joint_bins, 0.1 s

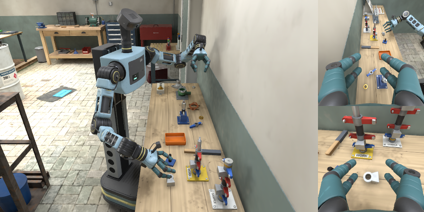R joints 0 30 32 90 71 -75 32, 510 -453 96, 71 40 -58, 49 -87 0, 64, tips 19 -40 131, 19 40 131, -19 40 131, -19 -40 131. L joints 58 47 -27 110 98 -83 73, 488 118 381, 27 -74 -62, -94 -34 0, 43, tips 19 29 131, 19 -30 131, -19 -30 131, -19 30 131. Torso joints 712. Base. Camera 780 -1151 800, -36 81 -46, 91 40 -1

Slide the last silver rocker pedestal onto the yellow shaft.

129 126 126 123 127 131 123 147 128 128 128 128 128 128 128 128 128 128 128 128 128 128 128 128 128 128 128 98 128 128 128 128 128 128 128 128 128 128 128 128 128 128 128 128
